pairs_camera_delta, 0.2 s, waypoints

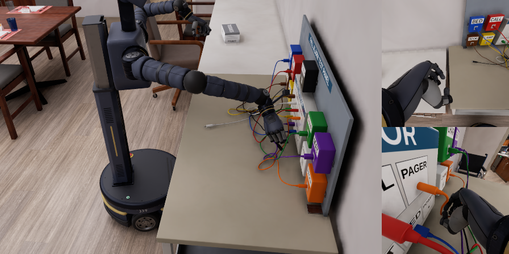R 398 64 1439, 51 81 29, -13 40 -91, 0, tips 18 37 107, 19 52 108, 6 44 74, -10 41 66, -22 39 60. L 65 -515 1995, 13 99 9, -98 14 -14, 13, tips 17 -27 107, 17 -67 107, 6 -43 74, -10 -40 66, -21 -39 59. Base. Camera 941, -4 -82 -57

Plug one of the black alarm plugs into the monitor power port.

R: position x=+1 y=+0 z=+0 grip=+1 thumb thumb_x=+0 thumb_y=+4 thumb_z=+0 index index_x=+1 index_y=-5 index_z=-1 middle middle_x=+0 middle_y=+0 middle_z=+0 ring ring_x=+0 ring_y=+0 ring_z=+0 little little_x=+0 little_y=+0 little_z=+0 | L: position x=+0 y=+0 z=+0 grip=-1 thumb thumb_x=+0 thumb_y=+0 thumb_z=+0 index index_x=+0 index_y=+0 index_z=+0 middle middle_x=+0 middle_y=+0 middle_z=+0 little little_x=+0 little_y=+1 little_z=-1 | base forward=+0 left=+0 turn_left=+0.0
